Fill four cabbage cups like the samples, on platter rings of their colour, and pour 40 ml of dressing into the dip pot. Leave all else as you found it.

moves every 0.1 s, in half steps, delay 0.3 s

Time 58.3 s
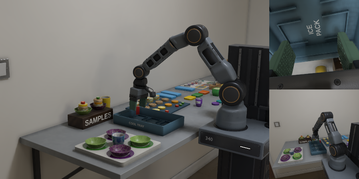C513 R503628708491599507438499421072e570530674

R536504601503502503497
R536510601505502504500
R534518592505500504497
R530522585503500503500
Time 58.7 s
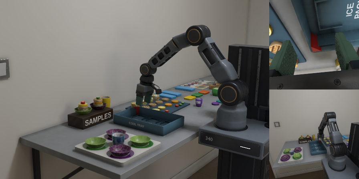C513 R511628729487599509439499421066e573532683

R523520561501500502497
R515516540
R507508519502500501497
hold
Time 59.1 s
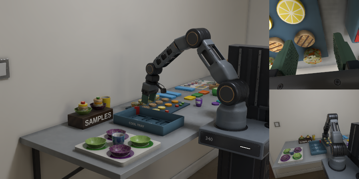C513 R518631749485598511438500421060e575536693

hold
hold
R487508509
R474516517
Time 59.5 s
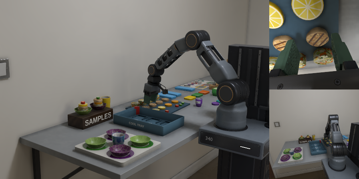C513 R520633755484598512438500421054e575538696

R464528520
R467536519502500501497
R479538513502500501496
R493532504
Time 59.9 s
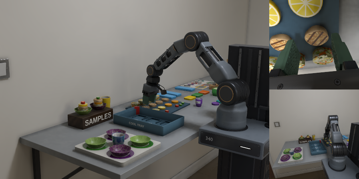C513 R517635756484598512438500421054e573541697

R500518500
R501506498500500500497
hold
R500500500500500500497
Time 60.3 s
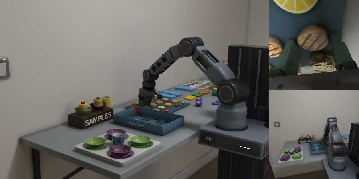C513 R513642759484598513438500421050e569547701

hold
hold
R500482500
R498464501
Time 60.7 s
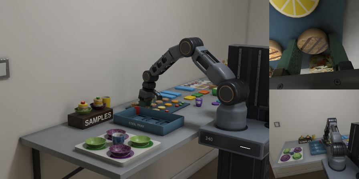C513 R513643759484598513438500421046e568548701

R484452510
R468458522
R449474537
R438490544
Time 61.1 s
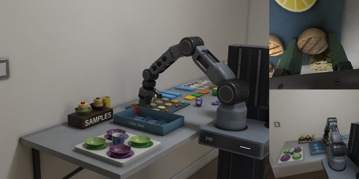C513 R513639759484598513438500421045e569546700

R445498537
R463500524
R482500511499500502500
R494500505
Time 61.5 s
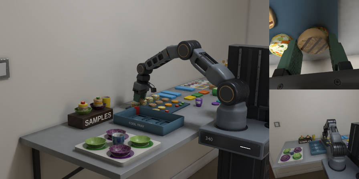C513 R503633766485598513438500421045e565553703

hold
hold
R500510500
R500520500500500500509
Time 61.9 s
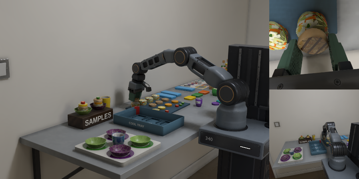C513 R498633769484598512438500422045e562560705

R500518500
hold
hold
hold
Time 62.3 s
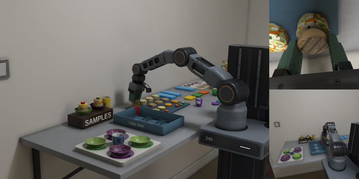C513 R498635769484598512438500422045e562561705

hold
R500488500
R502478499
R516474488
R535482475
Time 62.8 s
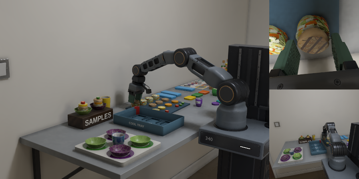C513 R498636769484598512438500422054e562561706

R559488459
R577498446501500498500
R588504437
R591510436
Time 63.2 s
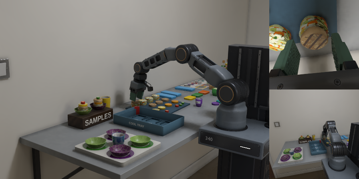C513 R502632767484598512438500421054e565554703

R588514437
R580516443
R562514456
R540510471
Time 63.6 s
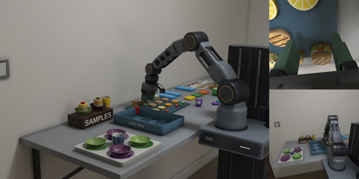C513 R521633753484598513438500421054e577535694

R521506486
hold
hold
hold
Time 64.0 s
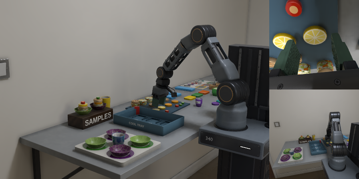C513 R532635745484598512438500421054e581531690

R489504507
R479510514
R473522519
R473528519500500500497
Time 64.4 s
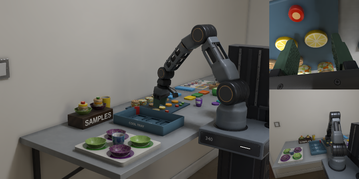C513 R533636744485598512438500421054e582531690

R483528514500500500496
R492524506
R498514501
hold
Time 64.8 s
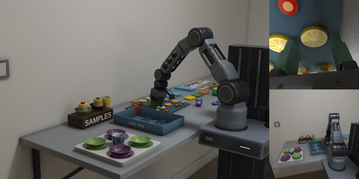C513 R528640748485598512438500421054e577535694

R501500498500500500497
hold
R500500500500500500497
hold
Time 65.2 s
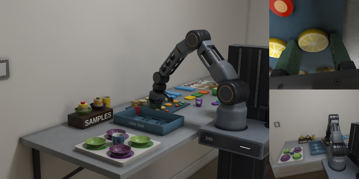C513 R527643749485598512438500421047e576537696

hold
R502500501500500500497
hold
R500498500
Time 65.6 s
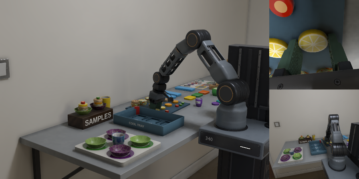C513 R527643749485598512438500421045e576537696

R495484503
R487466509
R465456525
R440454540
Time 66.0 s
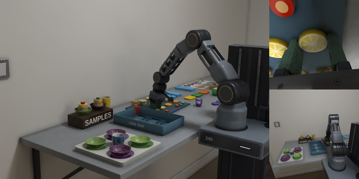C513 R527643749485598512438500421043e576537696

R423462552
R418472556
R415482558
R421490553
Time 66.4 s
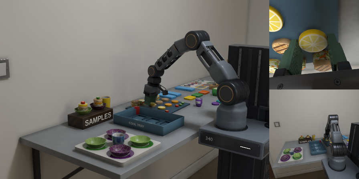C513 R518634755485598512438500421043e574538696

R439496542501500502500
R462498528
R481498513
hold
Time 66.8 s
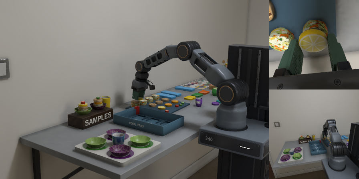C513 R502630767485598512438500421043e565552702

hold
R499500502
hold
hold
R500510500
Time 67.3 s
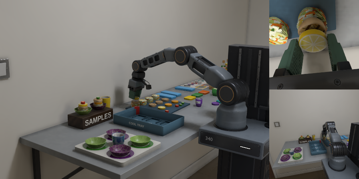C513 R498630769484598512438500422043e563559705

R500520500500500500509
R500518500
hold
R501500498
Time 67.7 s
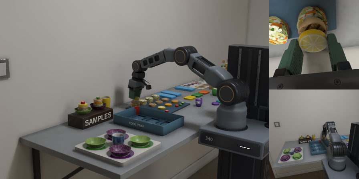C513 R498631769484598513438500422043e562559705

hold
R500500500
hold
hold
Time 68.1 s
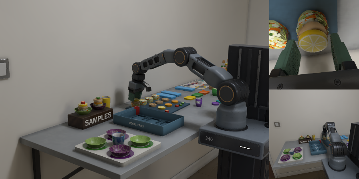C513 R498633769484598512438500422052e562560705

R500488500
R502476499500500500497
R516472490
R536480478
R562486462500500500497
R582494450
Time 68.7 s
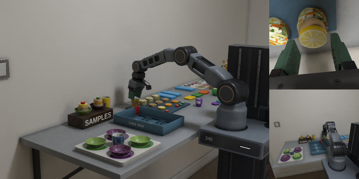C513 R498630769484598513438500421052e563559705

R593498443500500500497
R596500440
R595500441499500498497
R598500440
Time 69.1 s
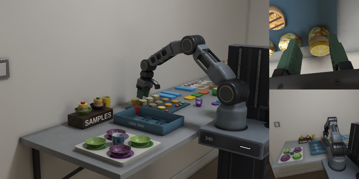C513 R512628761484598513438500421043e570545699

R598498440498500499497
R593500443
R577514453500500500497
R559526466
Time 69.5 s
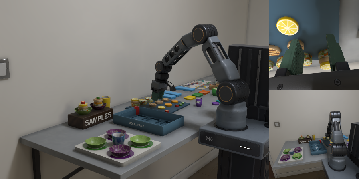C513 R533628748484598513438500421037e582530690

R533536481499500498497
R513536491
R503524497
hold
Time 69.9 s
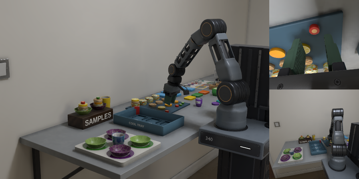C513 R548631739484598513438500421031e591524683

hold
hold
hold
hold
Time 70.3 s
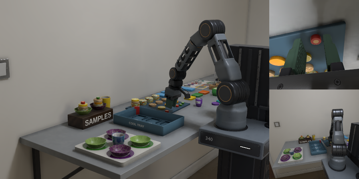C513 R549635738484598512438500421031e590525685

R489504509
R476512518
R471522520
R473528519500500500497
R483530514500500500496
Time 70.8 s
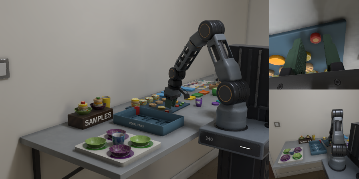C513 R547636739484598512438500421031e589525686

R494526506
R500516500
hold
R500500500500500500497
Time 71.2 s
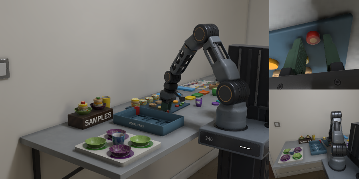C513 R542642743485598512439500421031e584530691

hold
R500500500500500500497
hold
R500500500500500500497
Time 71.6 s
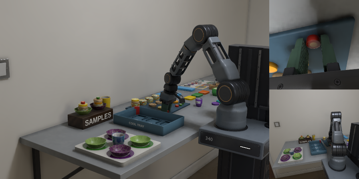C513 R542643743485598512439500421024e583531692

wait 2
R491484503
R478468512
R452462527
R428466543
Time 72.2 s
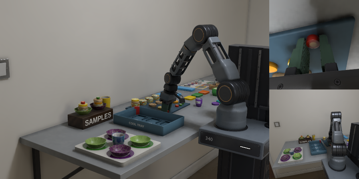C513 R542643743485598512439500421020e583531692

R413466553
R408466555
R406470555
R403474556501500502500
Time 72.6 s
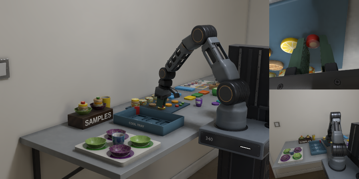C513 R533636748485598512438500421020e581532692

R408482555
R415488553
R433494540
R454498526
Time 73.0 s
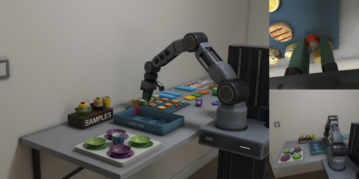C513 R513629760485598512438500421020e572543698

R479498513
R492498506
hold
R500500500
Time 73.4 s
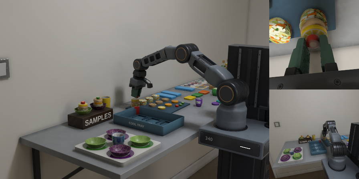C513 R499628769485598512438500421020e563557704

R500502500
R500510500
R500520500500500500509
R500518500
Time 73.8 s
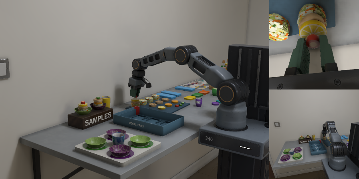C513 R498628769484598513438500421020e563558704

R500508500
hold
hold
hold
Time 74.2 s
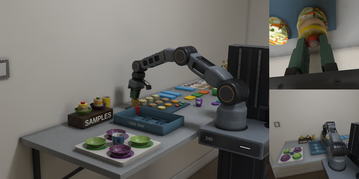C513 R498631769484598512438500421024e562559705

R500488500
R502478499
R511476491
R524482482501500502532
R536486471503500505500
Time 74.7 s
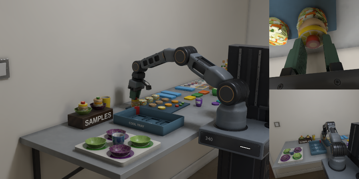C513 R498630769484598512438500421029e563559705

R544490465503500505500
R539494470503500503500
R527496481
R514500490502500501500
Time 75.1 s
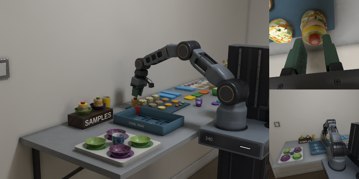C513 R502626766482597514438500421029e567550701

hold
hold
hold
R489506507501500502500
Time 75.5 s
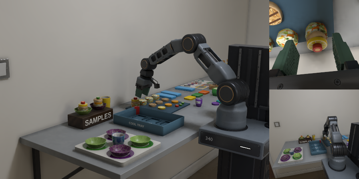C513 R508625761480597516438500421061e571542697

R480514517506500508500
R466526527510500514500
R458532533514500517500
R456540533514500517500
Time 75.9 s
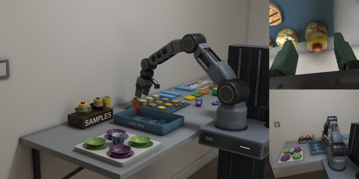C513 R508626762480597516438500421061e571543698

R465540527510500514497
R481538515508500509496
R494530506
R498516499
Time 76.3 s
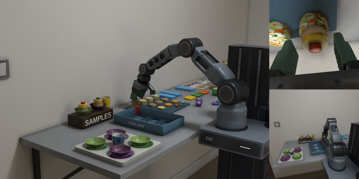C513 R500632768470592524438500421061e567549701

R500504500499502502497
hold
R500500500500500500497
R500500500
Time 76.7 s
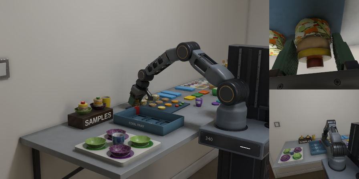C513 R497639770466590527438500421054e565553703

R500500500500500500497
R500500500500500500500
hold
hold
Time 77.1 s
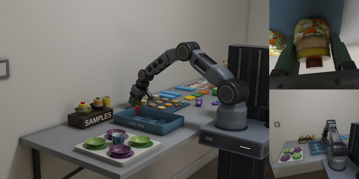C513 R497638770466590527438500421052e565553703

R500484500
R499466498
R498446493
R495436484
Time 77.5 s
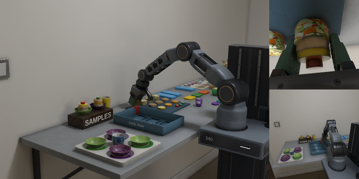C513 R497638770466590527438500421050e565553703

R490438464
R485452439
R476472415
R472488399
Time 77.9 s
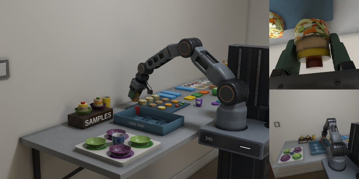C513 R496627768466590527438500422050e567548700

R469498390
R470498388
R471500391
R471500391
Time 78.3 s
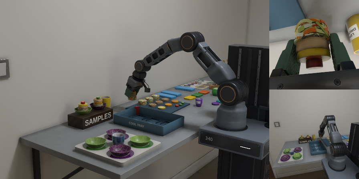C513 R491622749466590527438500422050e568540690

R470500386
R470500388498498499500
R469500390
R471500391
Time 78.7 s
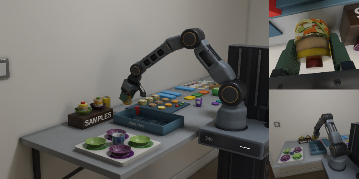C513 R485622725466590527438500422050e566535679

R471500389
R471498389
R471500391
R469500390
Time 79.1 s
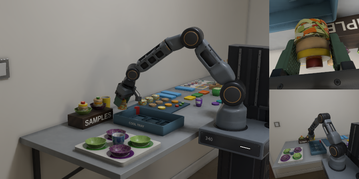C513 R478622702466590527438500421050e565533669

R470500388
R470500388
R471500391
R471500391
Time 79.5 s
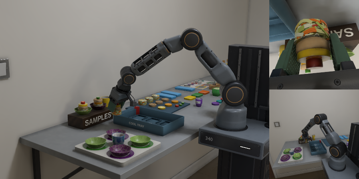C513 R471622675465590527438500421050e561534657

R471502389
R471504391
R469506390
R469512390
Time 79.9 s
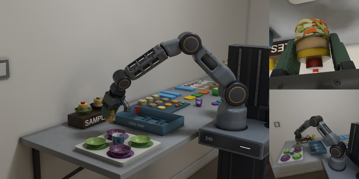C513 R464622651466590527438500421050e556539647

R472518395501500498500
R474522400
R478528416
R483532434
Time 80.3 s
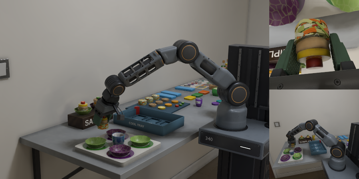C513 R459624631466590527438500422050e552545639

R488534463
R495530484
R499518496
hold
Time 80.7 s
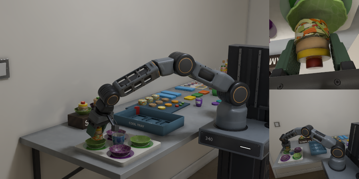C513 R454630614466590527438501422050e546557630

hold
hold
R499508502
R499516502500498500504
R499514502
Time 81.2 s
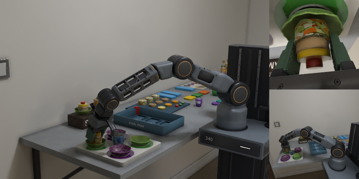C513 R454633613466590527438500422050e545561629

hold
R500500500
hold
hold
